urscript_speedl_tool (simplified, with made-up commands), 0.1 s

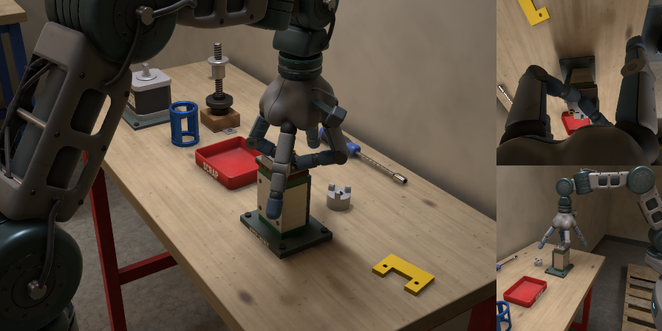R 67 457 775, -1 100 0, -94 -1 34, 2, tips 0 -10 128, 106 0 152, 0 10 128, -107 0 151. Camera 1396, 0 50 87, 100 1 0

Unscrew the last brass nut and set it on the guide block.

speedl(in_tool([0.000, 0.000, 0.000, 0.03, -0.03, 1.22]), a=5)
rq_move(250)
set_thumb([0.000, -0.030, 0.015])
set_index([0.011, 0.000, -0.006])
set_middle([0.000, 0.045, 0.020])
set_ring([-0.009, 0.000, -0.004])
